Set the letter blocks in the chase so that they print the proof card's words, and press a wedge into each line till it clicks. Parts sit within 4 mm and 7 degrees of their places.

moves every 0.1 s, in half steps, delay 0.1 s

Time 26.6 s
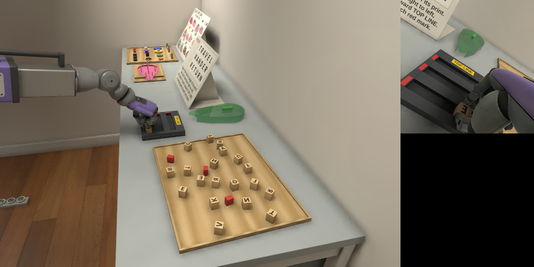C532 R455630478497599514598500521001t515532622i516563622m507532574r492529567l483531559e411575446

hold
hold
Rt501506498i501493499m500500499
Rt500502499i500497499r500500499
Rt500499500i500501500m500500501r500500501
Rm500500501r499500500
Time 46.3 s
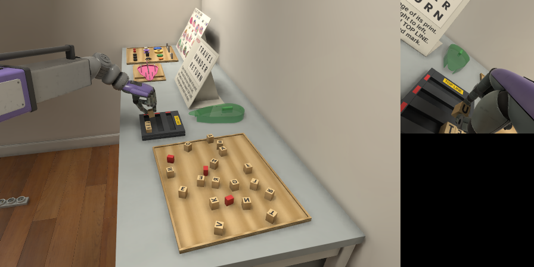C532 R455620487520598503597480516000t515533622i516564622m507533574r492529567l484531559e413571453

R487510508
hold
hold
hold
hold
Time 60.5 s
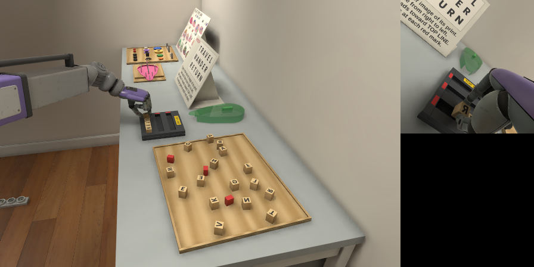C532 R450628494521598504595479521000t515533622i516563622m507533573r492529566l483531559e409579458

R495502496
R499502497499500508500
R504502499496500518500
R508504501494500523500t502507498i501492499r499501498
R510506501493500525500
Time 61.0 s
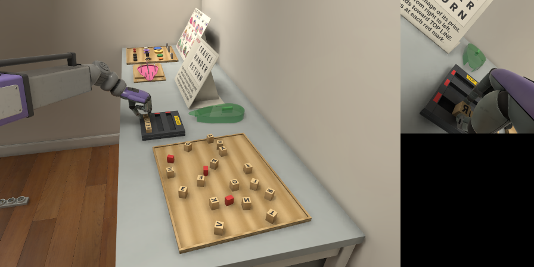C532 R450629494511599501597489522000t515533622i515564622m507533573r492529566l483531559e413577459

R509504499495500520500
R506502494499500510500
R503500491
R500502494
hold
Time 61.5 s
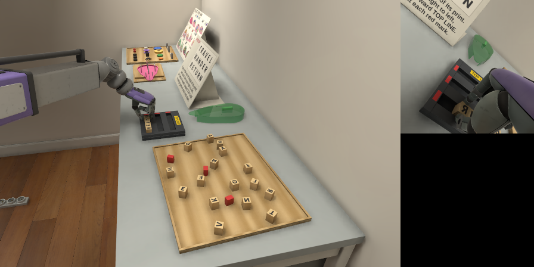C532 R451631493502600499598498522000t516533622i516563622m507533573r492529566l483531559e418576459

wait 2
Rt500504499i500496499r500500499
Rt499500500i500499500r500500501l501500500
Rt500499500i500501500r499500500l500500499
Rr500500499l499500500
Rt501499500i500501500r500500499l500500501
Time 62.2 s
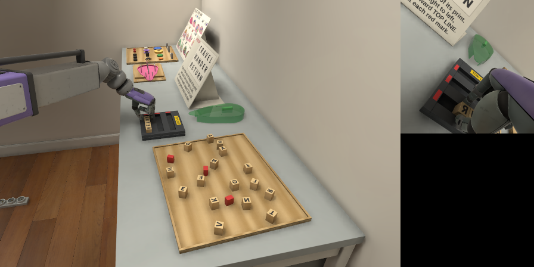C532 R451631493502600499598498522002t515531622i515564623m507533573r492529567l483531558e418576460

Rt501499500i500501500l500500501
Rt500494500i499505501m500500501r500500501l501500501
Rt500492500i500507501m500500505r500500503l501500504
Rt499492499i499505500m500500507l500500508
Rt499494500i500502500m500500507r500500503l500501508
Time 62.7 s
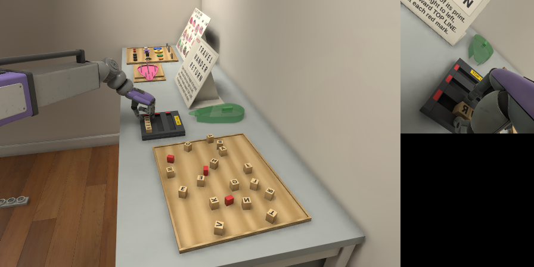C532 R451631493502600499598498522012t516525622i515571623m507533577r492529569l482531562e418576460

Rt500498500m500503508r500501503l500500504
Rt500501500r500501503l500501502
R501484496t500503500m500503505r499501503l500501502
R504462493500498500500i500499500r499501503l500501502
R520448471500488500500r499501503l500501502
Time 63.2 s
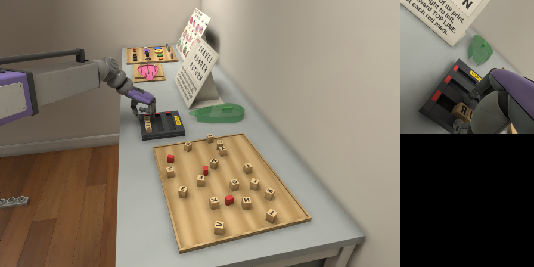C532 R452628493502600499597498522014t515524622i515571623m507536586r491530574l481532567e418573459

R547450436500474500500r500501503l501501502
R568462405501464503500m499500501
R580474390501460503500r500500502
R582482389500458500500l500500501
R585486387500458500500
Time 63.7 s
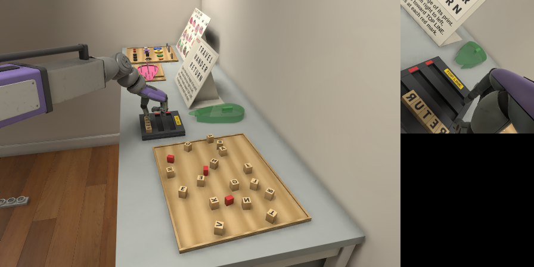C532 R468619471501600499586499551013t515525622i515570623m506536587r491531578l482533569e435565431

R586490384500458500500
R586494384500456500500l500500502
R586496385500456500500
R586496385500456500500l500500501
R586498384500456500500
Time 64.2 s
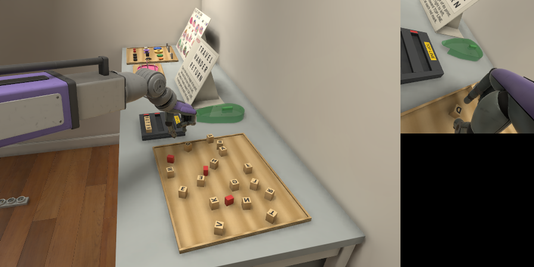C532 R491618441501600500561499580013t515525622i515570623m506536587r491531579l482533570e460564399

R586502385500456500500
R586504385500456500500
R585508387498458499500
R586510385498458499500
R583514387497456501500
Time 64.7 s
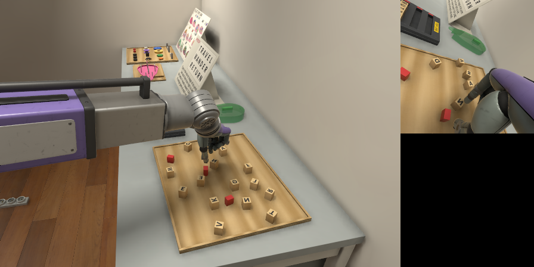C532 R514620412501600500526499597013t515525622i515570623m506536587r491531579l481532570e488566372

R582518391497456501500
R577520397497460501500
R563518414498468499500
R547516436498476499500
R529510459498484499500
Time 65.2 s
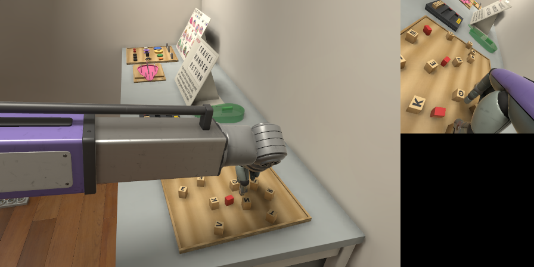C532 R532624389501600500494500600013t515525622i515570623m506536587r491531579l481532570e513570354

hold
hold
R498498499
hold
R498502499t500502500i500498500
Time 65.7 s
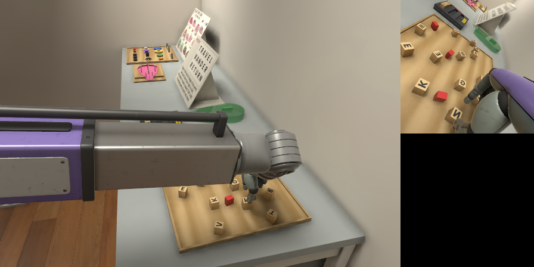C532 R533625386501600500491500600013t515525622i515570623m506536587r491531579l481532570e515571352

R500518500499502502500t500505500i500495500
R501532498i500495499
R501530496t500504500i501495499
R499520497t500504500
R498510499t500504500i500501500
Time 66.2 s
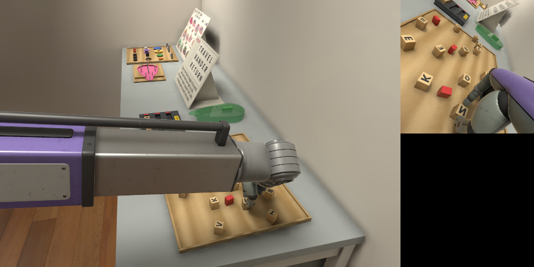C532 R534631386500600499492501600005t515530622i516564622m506536587r491531579l481532570e516576352

Rt499500500i499506501
Rt500504498i500501500m500500498r500500498l501500499
Rt500507497i500495499m501498496r500499496l501499496
Rt501508498m501498496l502499496
Rm501498496r500499496l502499496
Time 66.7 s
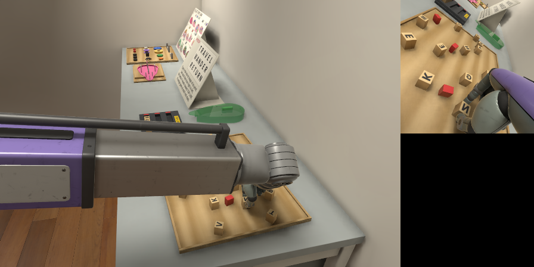C532 R534632386500600499492501600001t515534621i515565622m507535584r491531576l482532567e516576353

Rt501505499m500498496r500499496l501500496
Rm500498496r500499496l501499496
Rm500499496r500499496l501499496
Rm500499496r500499496l501500496
hold
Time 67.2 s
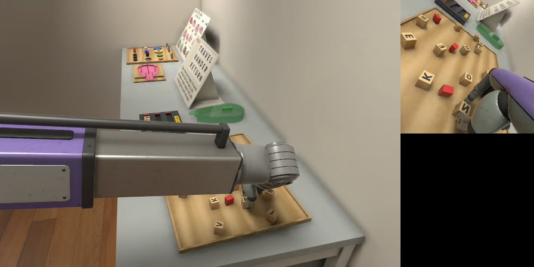C532 R534632386500600499492501600000t515534621i515565622m507532577r492529570l484531560e516576353

R498498499t500505498m500499496r500499496
hold
hold
R498472499m500501498r500500497
R495448502502502501500
R476438528502512501500
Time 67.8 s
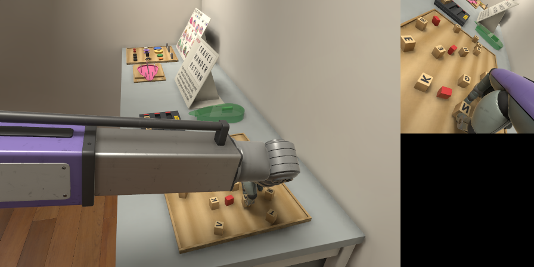C532 R533627387500600500492500600000t515534621i515566622m507533573r492528567l484531558e515572353

R455444558504524499500
R433460585504532499500
R421480600506536500500
R417490607506538500500
R416494609507540498500
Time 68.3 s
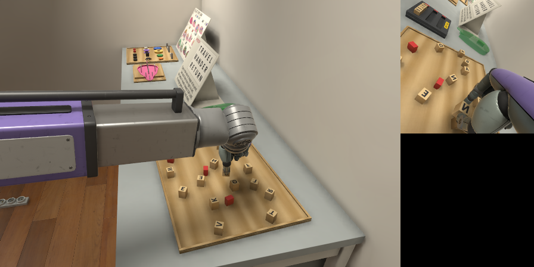C532 R517618409500600503520497598000t515534621i515566622m507533573r492528567l484531558e492565368

R416496609507540498500
R416496609508538496500
R417498607508538496500
R416498609508540496500
R416500611508540496500
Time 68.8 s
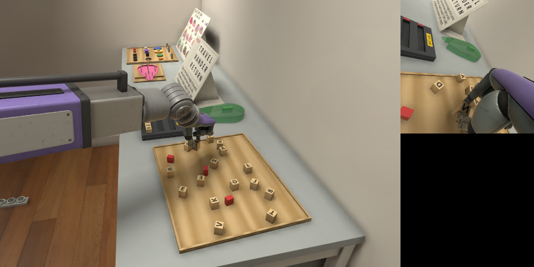C532 R495618437504600508553491584000t515534621i515566622m507533573r492528567l484531558e463566391

R416498609506538496500
R416498609506538496500
R416498609506538496500
R416498609506540496500
R416498611506540496500
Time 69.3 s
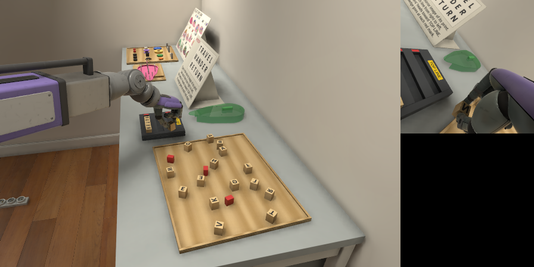C532 R473618466511599509578486561000t515534621i515566622m507533573r492528567l484531558e437568419

R419500608506540496500
R420500606504538495500
R425504601504536495500
R430508592504534495500
R447518569503526497500
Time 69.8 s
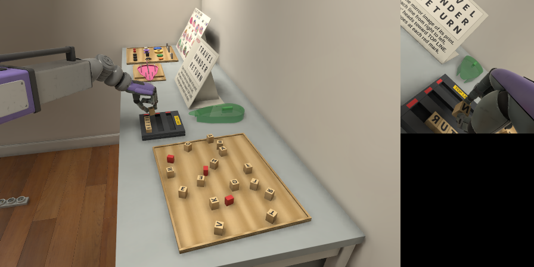C532 R453619493518598508593480531000t515534621i515566622m507533573r492528567l484531558e413571452

R466522545501516496500
R485514520501508498500
R494504504
hold
hold
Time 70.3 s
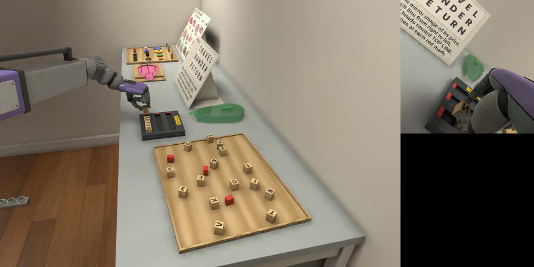C532 R448623499520598507595479524000t515534621i515566622m507533573r492528567l484531558e408575461

hold
hold
hold
R501498496
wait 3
R501500498
R501504498t499504499r500501498
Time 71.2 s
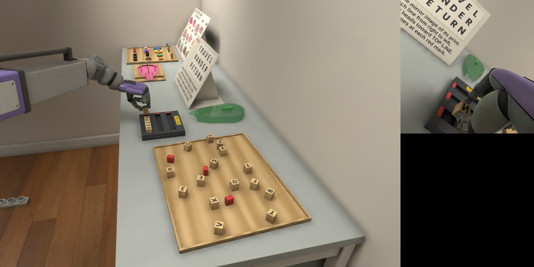C532 R449623499520598507595479524000t515534621i515566622m507533573r492528567l484531558e408575461

R501508498501502498500
R501510498
R499510497499502497500
R499510497
R499508497
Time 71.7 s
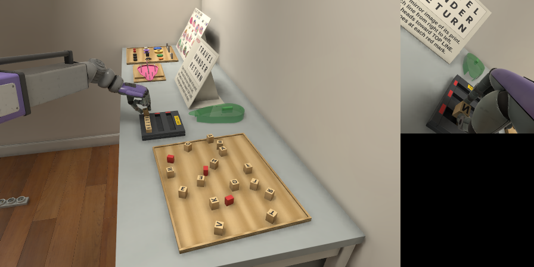C532 R449626499522597506595477523000t514534621i515565622m507533573r492529567l484531558e408578461

R501508498
R501508498
R499506497t501505499r500500497
R497504497
R495500496
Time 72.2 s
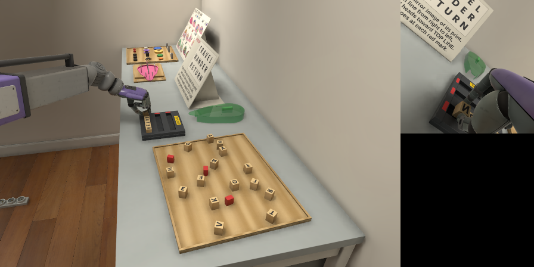C532 R448628499522597506595477523000t514534621i515565622m507533573r492529566l484531558e407580461

R499500497500500506500
R504502499496500518500
R508506501493500525500
R510504501493500525500
R510502497495500520500
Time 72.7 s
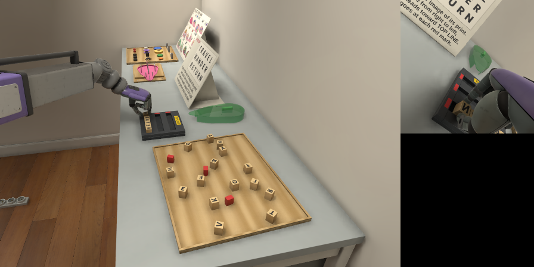C532 R449630499508600502597492523000t514535621i515566622m507533573r492529566l484531558e414577463

R505502491
R502502488
hold
R501500496
hold
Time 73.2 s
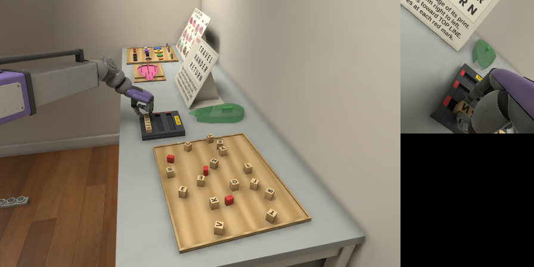C532 R449631498503600501597496523000t515535621i515566622m507533573r492529566l484531558e416576463

hold
hold
Rt501503499i501497500r500500499
Rt500501500i500499500r500500499l500500501
Rt500499500i500501500r499500500l500500499
Rr499500500l501500500
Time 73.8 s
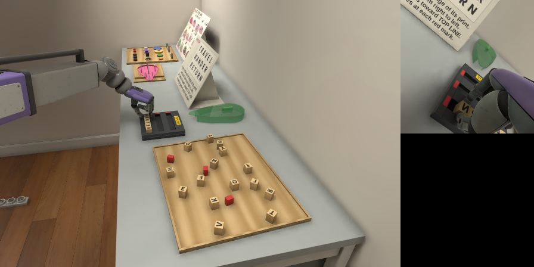C532 R450631498503600501597496523001t515534622i515567623m507533573r492529566l483531558e416577463

Rt500499500i500501500r500500499l501500500
Rt500499500i500501500r501500500l500500501
Rt500498500i500502500
hold
Rt500495500i500503500m500501503r499500503l500500504
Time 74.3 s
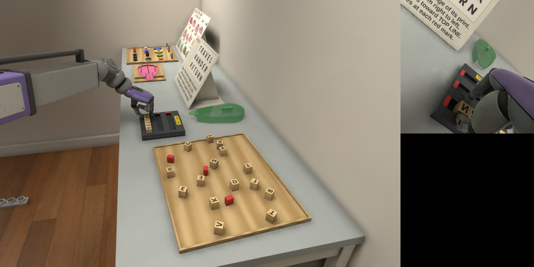C532 R450631498503600501597496523004t514532622i515569623m507533573r493529567l483531558e416577463

Rt501494500m500502505r499501507l499501505
R501490496m499502509l499501508
R502468494502504501500t500496500m499501506r499502506l500501505
R513450479502512501500i500499500r499502505l500501506
R538450450502530501500m500501503r500501503l500501503
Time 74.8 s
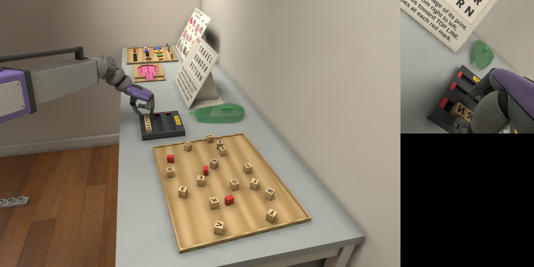C532 R451625496503600502598496520013t515525622i515571623m506535581r491531575l482532566e417572462

R563460420501548503500m500501503r500500502
R578470402503558503500m500501503r500500501l500500502
R584478397503560503500m500501503l500500501
R584486396504562501500l500500502
R585492394504562501500
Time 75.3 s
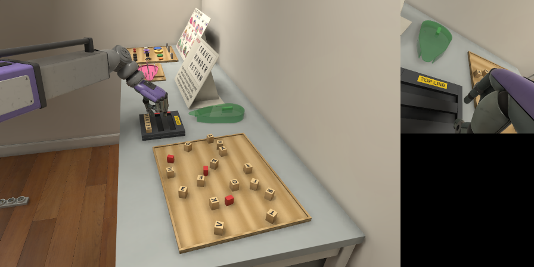C532 R470618473502600504596499471013t515525622i516570623m506536586r491531578l482533569e432565452

R585494394504562501500m500500501
R586494392502564501500
R586496392502564501500
R583498393503562499500
R585498394503562499500
